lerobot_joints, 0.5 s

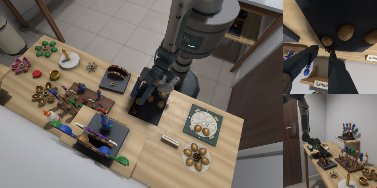R joints 4 53 126 5 -49 6, 614 -52 45, 76 -11 -64, 21 97 8, 34. Torso joints 244. Base. Camera 872 79 699, -40 -20 -89, -49 87 3
{"j1.pos": 3.6, "j2.pos": 53.4, "j3.pos": 125.9, "j4.pos": 4.8, "j5.pos": -49.3, "j6.pos": 6.2, "grip.pos": 38, "t1.pos": 243.8, "forward.pos": 0.0, "left.pos": 0.0, "turn_left.pos": 0.0}

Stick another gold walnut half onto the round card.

{"j1.pos": 3.0, "j2.pos": 56.0, "j3.pos": 125.0, "j4.pos": 6.4, "j5.pos": -51.3, "j6.pos": 6.4, "grip.pos": 38, "t1.pos": 243.8, "forward.pos": 0.1, "left.pos": 0.0, "turn_left.pos": 0.0}
